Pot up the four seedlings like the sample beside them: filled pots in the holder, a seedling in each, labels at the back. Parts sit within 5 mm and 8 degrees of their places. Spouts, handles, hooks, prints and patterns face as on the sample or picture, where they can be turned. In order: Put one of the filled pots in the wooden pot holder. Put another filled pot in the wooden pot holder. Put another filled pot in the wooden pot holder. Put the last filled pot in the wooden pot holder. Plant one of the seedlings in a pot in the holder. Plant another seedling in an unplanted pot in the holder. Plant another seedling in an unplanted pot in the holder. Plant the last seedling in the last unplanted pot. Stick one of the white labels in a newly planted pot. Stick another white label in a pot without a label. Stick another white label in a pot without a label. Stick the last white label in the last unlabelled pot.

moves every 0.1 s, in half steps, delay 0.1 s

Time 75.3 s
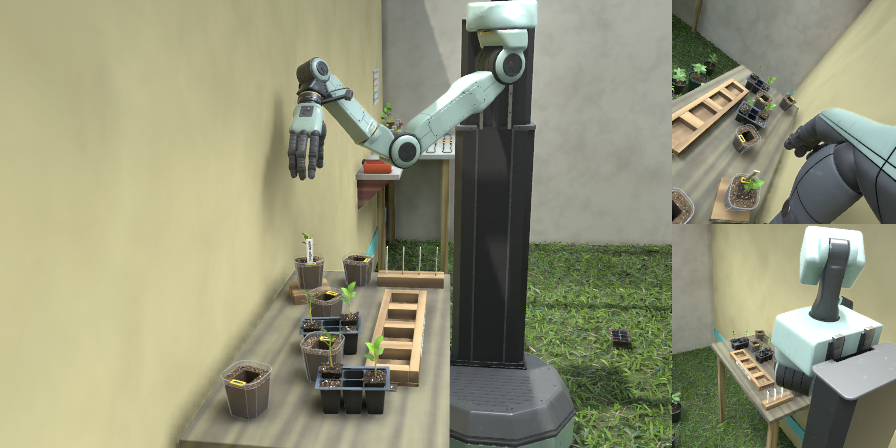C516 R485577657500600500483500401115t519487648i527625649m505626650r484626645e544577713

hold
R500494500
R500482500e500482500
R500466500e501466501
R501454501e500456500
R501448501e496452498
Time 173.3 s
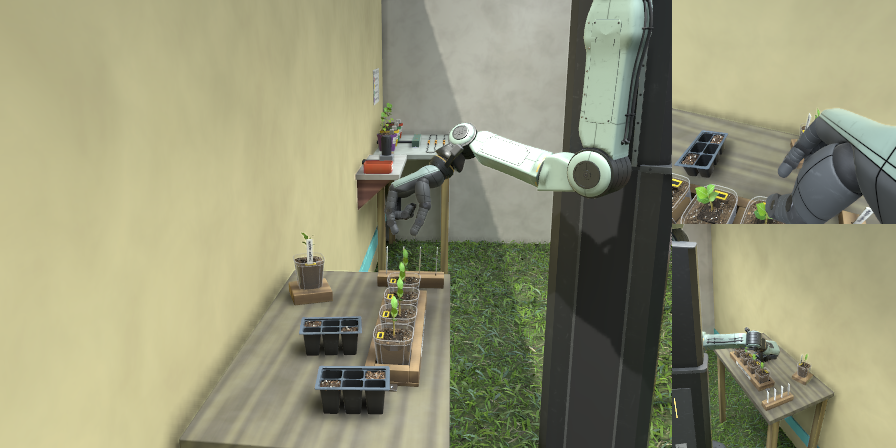C516 R539604613486588455403497525012t519534649i521578650m508552590r487549580e637569573

R484498382
R484504386
R485512394500502500500
R486518400500502498500
R490524425
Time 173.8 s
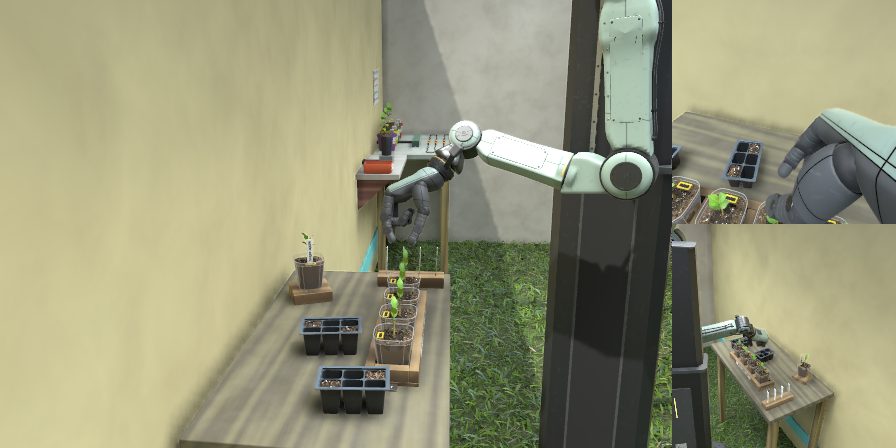C516 R535605583488589456404500527012t519534649i521578650m508552590r487549580e650567569

R494528455
R498522482
R498508496
hold
hold
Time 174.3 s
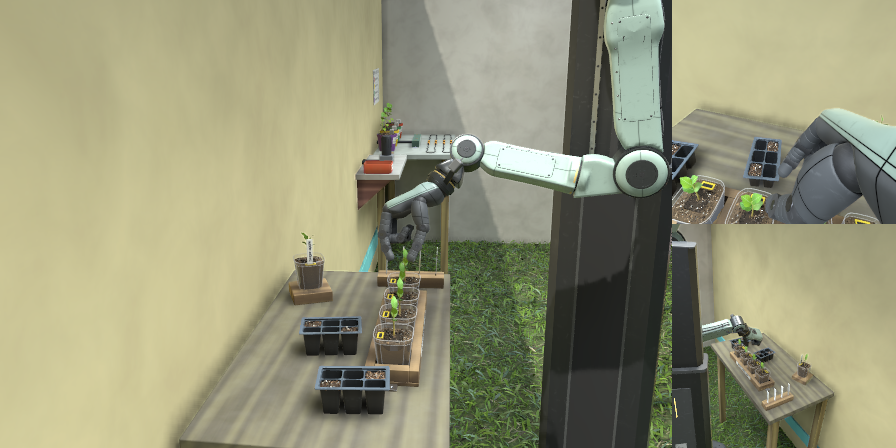C516 R533609574488589455404500527012t519534649i521578650m508552590r487549580e652567570

R499512494t500503500i500497500
R497526486i500498500
R496540478t500504499i500497499m500500497r500500498
R496552474t500502500i500498500m500501500r500500501
R496556472t500502500i500497500m500500499r500500499
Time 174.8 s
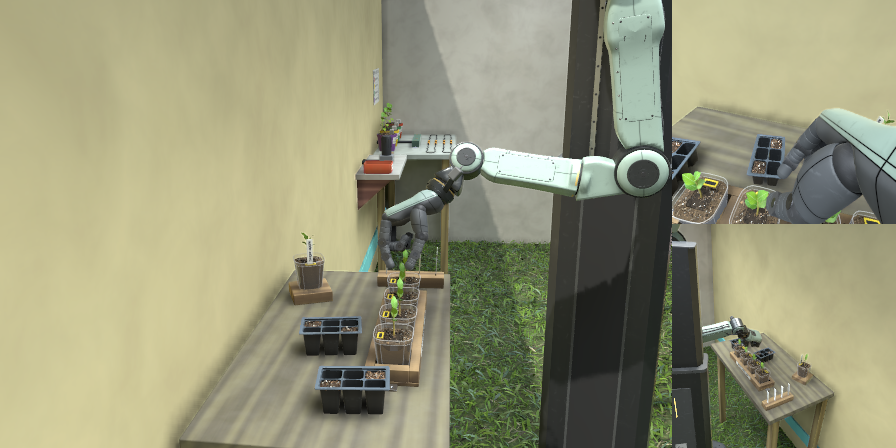C516 R532616571488588455404500527007t520537648i521575650m508552588r487549579e653567571

R496552472t500501500m500500498r500500498
R498540478i500499500m500500501r500500501
R499528486t500499500i500501500
R499514492r500500502
R500504498
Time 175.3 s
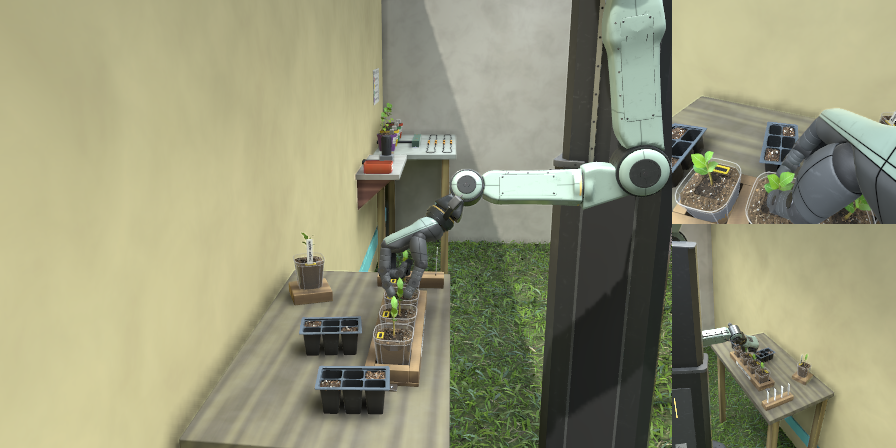C516 R532627565488588455404500527006t520538648i521574650m508552589r487548580e653567572

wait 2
Rt500501500i500499500
Rt500505500i500496500
hold
Rt500504500i501496500
Rt500504500i501495500
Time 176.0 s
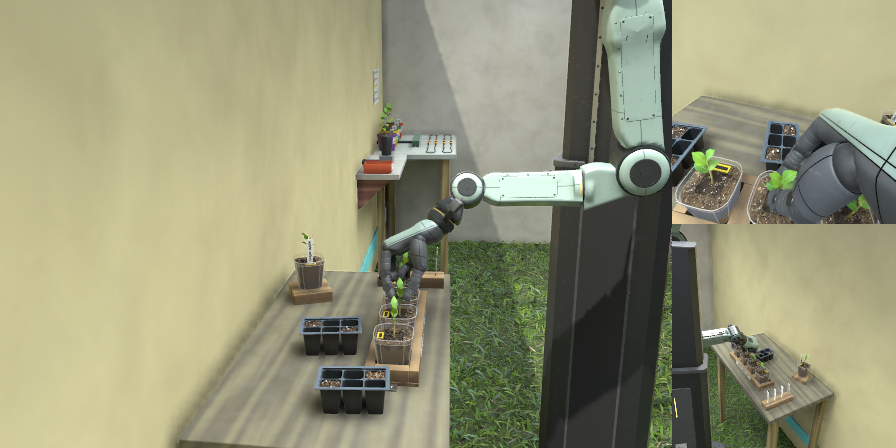C516 R532628565488588455404500527001t520542649i521571650m508553590r487548580e653567572

Rt500504500
Rt500502500i500499500
Rt500502499i500498499m500500499r500500498
Rm500500497r500500497
Rt500503499i500495499m500500496r500500497
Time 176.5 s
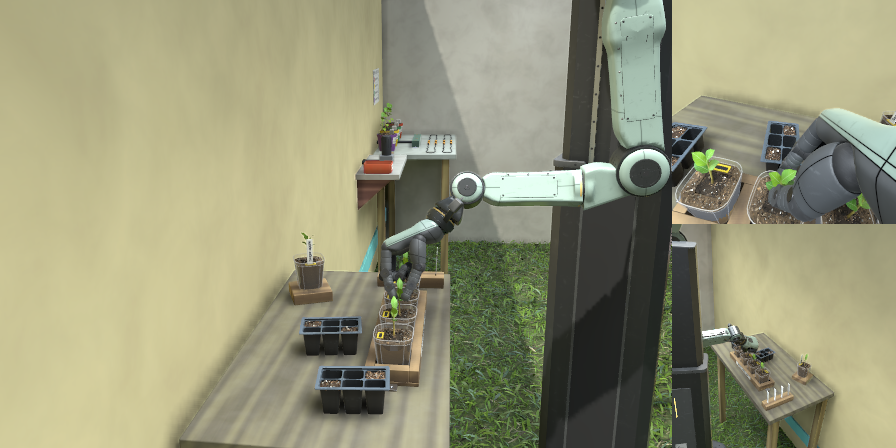C516 R532628565488588455404500527000t520544649i522569650m508553589r487549580e653567572

Rr500500497
hold
hold
R500484500t501504499i501497499m500500499r500501499
R500462500
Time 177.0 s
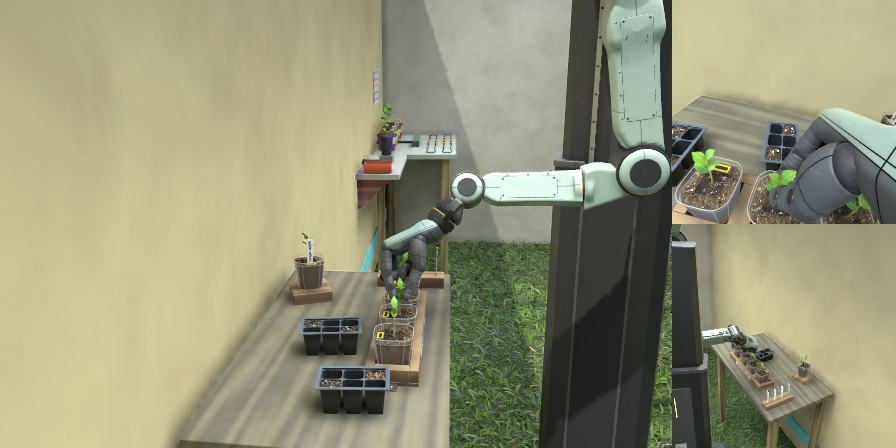C516 R532626565488588455404500527000t519543649i522567650m508553585r487549575e653567572

R500430500
R496406500
R472410504
R447430508
R445458509
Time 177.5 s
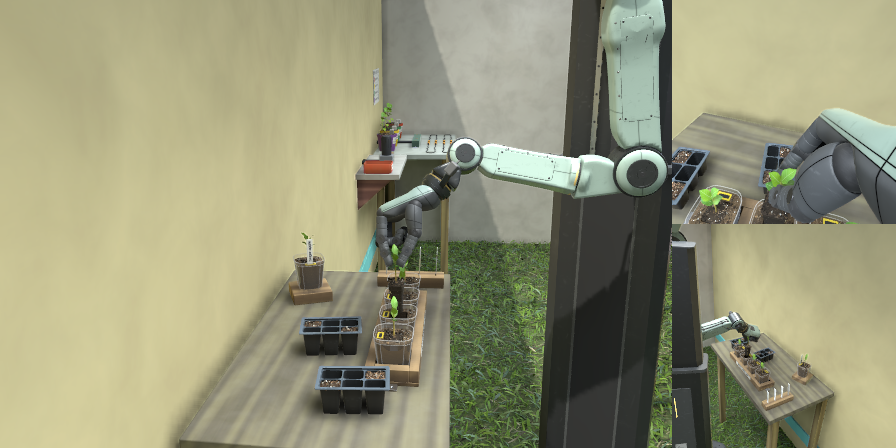C516 R526606566487589455404500527000t520544649i522568650m508553585r487549575e648568573

R457482506
R478494502
hold
hold
hold
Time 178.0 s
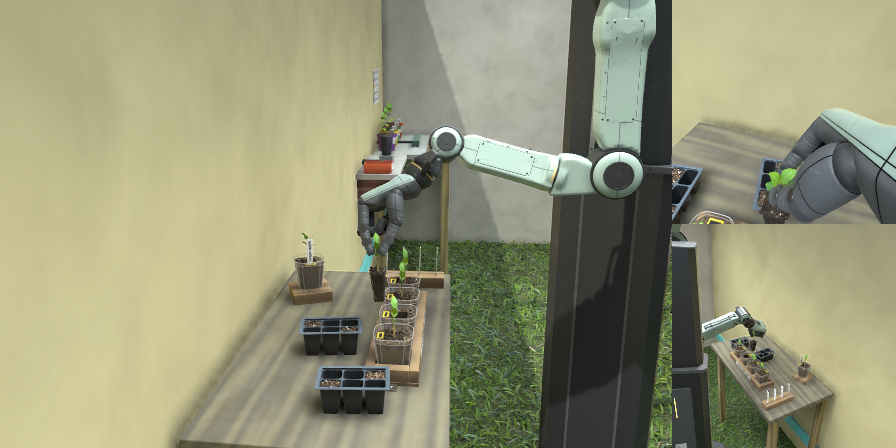C516 R521603567488589455404500527000t520544649i522568650m508553585r487549575e641568574

R512504499500500502500
R528508496500500504500
R547516494499500506500
R555526493501502508500
R541542495
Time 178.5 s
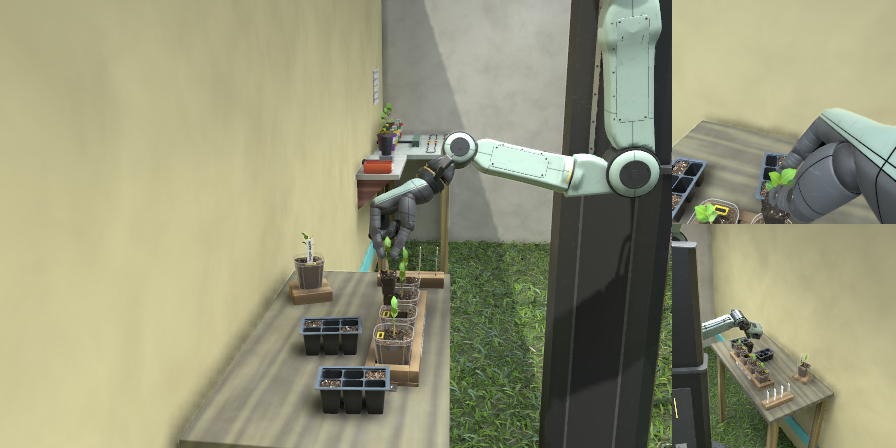C516 R528606566485588455404497527000t520544649i522568650m508553585r487549575e649568573

R518558498500500502500
R502566500
R498564502
R498552500
R502540500
